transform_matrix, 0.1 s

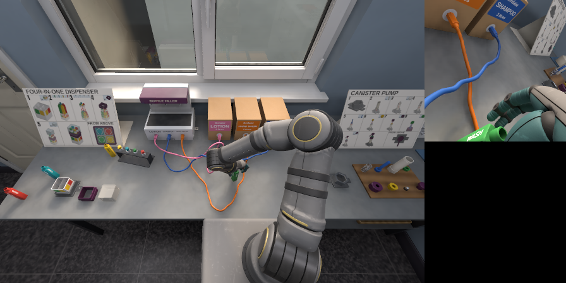R 393 53 69, 0 0 -100, 38 -92 1, 44, tips 12 11 105, 20 68 106, 6 67 105. Base. Head 0 52. Camera 15 159 773, 62 0 -79, 0 -100 0
matrix: 0.923 0.385 0.004 0.393 0.385 -0.923 -0.005 0.053 0.002 0.006 -1.000 0.069; gripper: 0.044; thumb: 0.012 0.011 0.105; index: 0.020 0.068 0.106; middle: 0.006 0.067 0.105
base: 0.000 0.000 0.000
head: 0.001 0.908

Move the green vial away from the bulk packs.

matrix: 0.923 0.385 0.004 0.392 0.385 -0.923 -0.001 0.047 0.003 0.002 -1.000 0.111; middle: 0.005 0.067 0.105
